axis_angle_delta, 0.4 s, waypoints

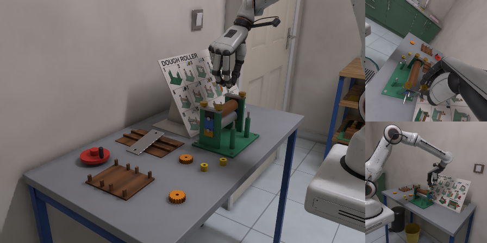R 565 -134 193, 0 -2 -100, 23 97 -2, 14, tips 21 48 176, 34 82 178, 8 84 177, -15 61 79, -31 60 72. Base. Camera 51 881 496, 54 -76 -38, -81 -58 1

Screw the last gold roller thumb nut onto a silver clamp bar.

position: 0.0 0.1 -0.3; rotation: 1.00 -0.07 0.00 0.7; gripper: 0.0; thumb: 0.2 1.8 -0.5; index: -0.2 -1.0 -0.3; middle: 0.0 -0.8 -0.4; ring: 0.0 0.0 0.0; little: 0.1 0.0 0.0
base: 0.0 0.0 0.0
